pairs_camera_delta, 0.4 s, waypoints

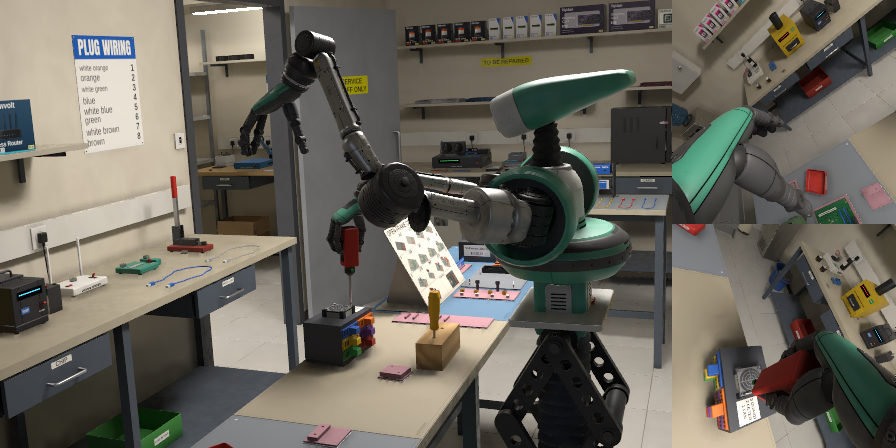R 36 67 2248, 6 98 21, -93 13 -34, 35, tips 17 21 124, 21 71 125, 3 72 125, -12 63 122, -28 67 109. L -118 -151 1665, 6 98 18, 92 2 -40, 96, tips 15 12 123, 21 -106 124, 4 -106 125, -13 -107 122, -28 -104 102. Base. Camera 763, -6 -98 -18

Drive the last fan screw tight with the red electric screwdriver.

R: position x=+1 y=+2 z=+0 rotation rx=+0.1 ry=+1.1 rz=+0.1 grip=-15 thumb thumb_x=+5 thumb_y=+55 thumb_z=-29 index index_x=-1 index_y=-35 index_z=-15 middle middle_x=+2 middle_y=-21 middle_z=-8 ring ring_x=+1 ring_y=+3 ring_z=+1 little little_x=+0 little_y=+0 little_z=+0 | L: position x=+0 y=+0 z=+1 | base forward=+0 left=+0 turn_left=+0.0
